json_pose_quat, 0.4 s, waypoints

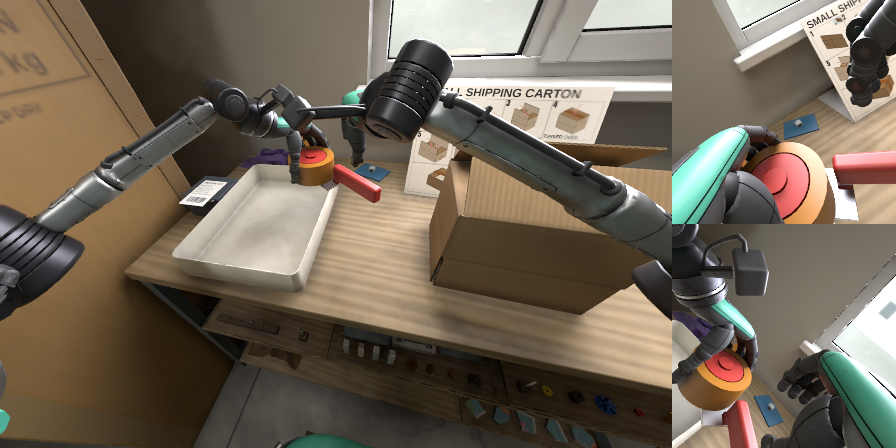R 589 94 241, 43 17 -89, 83 32 46, 48, tips 15 15 124, 21 78 125, 4 78 125, -12 79 122, -28 81 109. L 649 198 168, 9 -30 -95, -97 20 -15, 96, tips -1 18 117, 23 -105 122, 4 -104 123, -13 -100 120, -31 -89 109. Base. Head 14 30. Camera 191 22 425, 70 20 -69, 23 -97 -6
{"right": {"position": [0.589, 0.094, 0.241], "rotation": [0.132, 0.549, 0.802, 0.195], "gripper": 0.048, "thumb": [0.015, 0.015, 0.124], "index": [0.021, 0.078, 0.125], "middle": [0.004, 0.078, 0.125], "ring": [-0.012, 0.079, 0.122], "little": [-0.028, 0.081, 0.109]}, "left": {"position": [0.649, 0.198, 0.168], "rotation": [0.059, 0.615, -0.773, 0.145], "gripper": 0.096, "thumb": [-0.001, 0.018, 0.117], "index": [0.023, -0.105, 0.122], "middle": [0.004, -0.104, 0.123], "ring": [-0.013, -0.100, 0.120], "little": [-0.031, -0.089, 0.109]}, "base": [0.000, 0.000, 0.000], "head": [0.238, 0.527]}

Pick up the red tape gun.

{"right": {"position": [0.589, 0.094, 0.242], "rotation": [0.133, 0.549, 0.802, 0.195], "index": [0.021, 0.079, 0.125]}, "left": {"position": [0.626, 0.215, 0.183], "rotation": [0.031, 0.759, -0.632, 0.153], "gripper": 0.092, "thumb": [-0.003, -0.003, 0.123], "index": [0.021, -0.088, 0.124], "middle": [0.004, -0.092, 0.124], "ring": [-0.012, -0.087, 0.121], "little": [-0.029, -0.088, 0.109]}, "head": [0.237, 0.525]}
